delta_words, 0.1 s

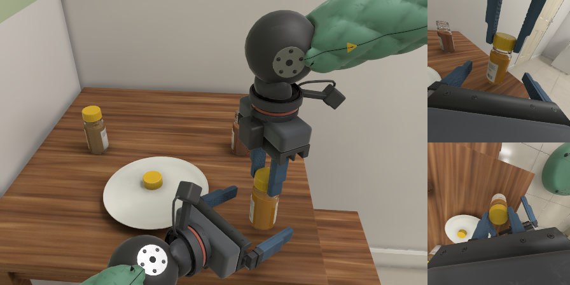R 84 383 433, 0 100 0, 44 0 -90, 38. L 71 442 417, 75 17 64, 65 0 -76, 110. Camera 1266, 1 59 81, 100 -1 0

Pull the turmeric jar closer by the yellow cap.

R right 2 near 3 tipaway 0 close 10 L right 19 away 17 ccw 1 close 25
